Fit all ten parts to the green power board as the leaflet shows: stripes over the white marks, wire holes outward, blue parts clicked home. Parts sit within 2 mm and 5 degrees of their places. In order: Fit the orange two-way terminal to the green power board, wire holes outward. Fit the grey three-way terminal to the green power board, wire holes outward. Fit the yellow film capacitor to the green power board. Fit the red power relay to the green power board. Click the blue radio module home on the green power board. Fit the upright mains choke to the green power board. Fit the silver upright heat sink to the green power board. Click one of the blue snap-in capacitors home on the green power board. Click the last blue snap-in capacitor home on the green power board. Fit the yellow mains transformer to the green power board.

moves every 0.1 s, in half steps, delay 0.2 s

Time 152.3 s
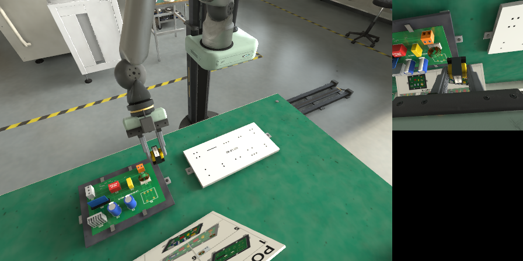C549 R470620325523582447592499539032e474516425

R493498480500538502500
R493498482500538500500
R493500482500538500500
R493500480500538500500
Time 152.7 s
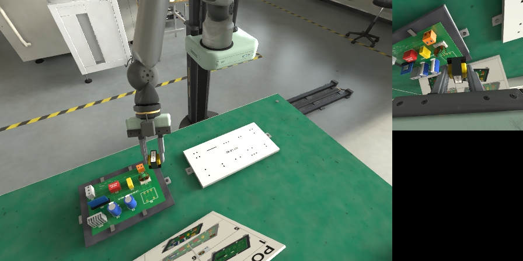C549 R469620320504582443600499507032e485513420

R495498480500538500500
R495498482500538502500
R493500482500538502500
R493500482500538500500
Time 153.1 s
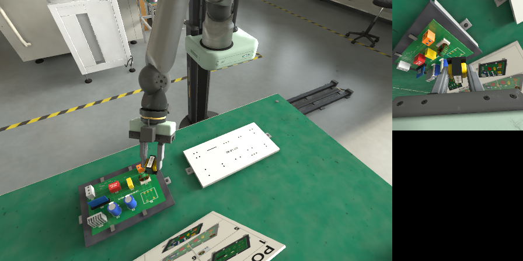C549 R467620316488582444597499478032e501514413

R493500482500538500500
R495498482500538502500
R495498480500538502500
R493500480500538500500
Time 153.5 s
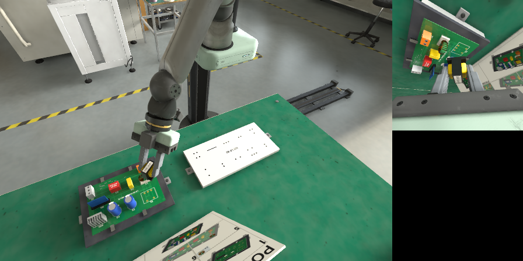C549 R466620312472582450587499450032e521521405

R493502482500538500500
R493508482500538502500e563584474
R495516482500538502500
R495530482500538500500
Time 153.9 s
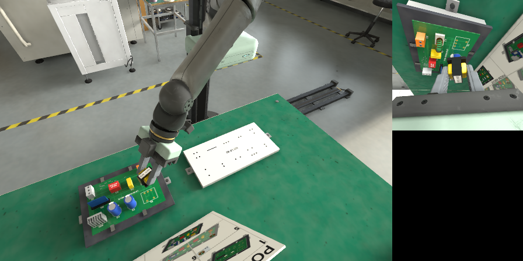C549 R464620309461582459572499430032e534532400

R493540486498534500500
R496542490500524502500
R498536494500514500500
R498524498498508500500
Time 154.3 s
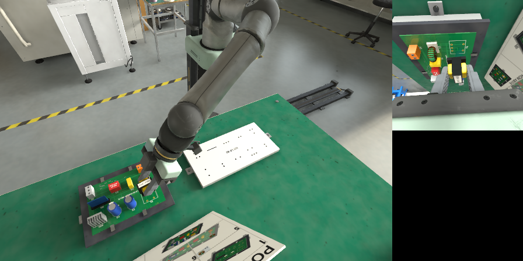C549 R463628305451582471551500414032e540551395

R498514500
hold
hold
R500500500
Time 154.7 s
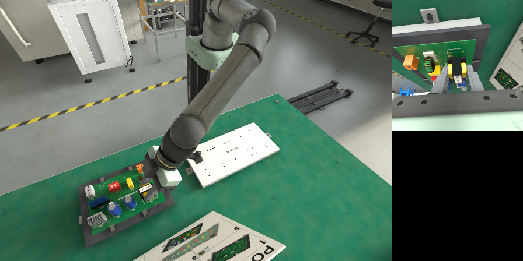C549 R463632304449582473546500411032e539558393

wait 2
R500504500502500500500
R500508500
R500508500
R502508500
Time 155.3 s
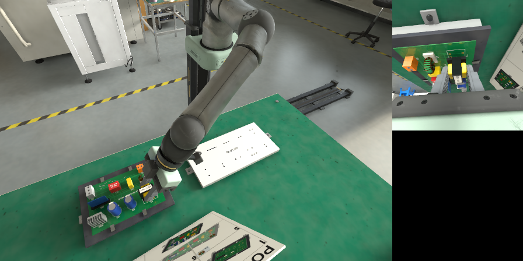C549 R463633304449582474546500411032e539559393

R502506500
R500506500
R500506500
R498508500
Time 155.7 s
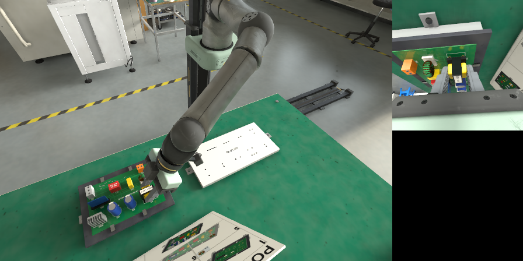C549 R463635304449582474546500411032e539560393

R498506500
R498504500
hold
hold
R500500500
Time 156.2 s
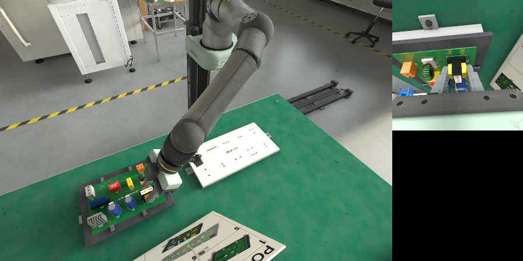C549 R463636304449582474546500411032e539561393

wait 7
R500500500500500500510
R500500500500500500508
hold
hold
